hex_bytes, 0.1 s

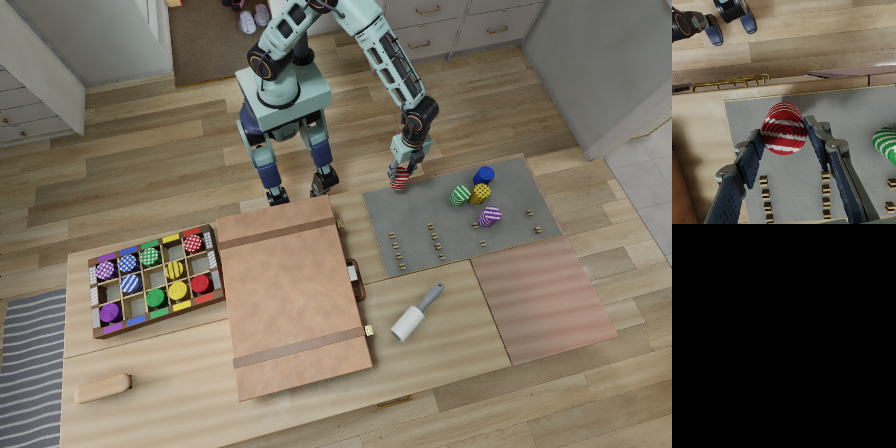R 204 974 569, 0 100 0, 92 0 40, 54. Base. Camera 1116, -1 93 37, 100 1 0

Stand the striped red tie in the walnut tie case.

8007347427FF7F5830A73800800800
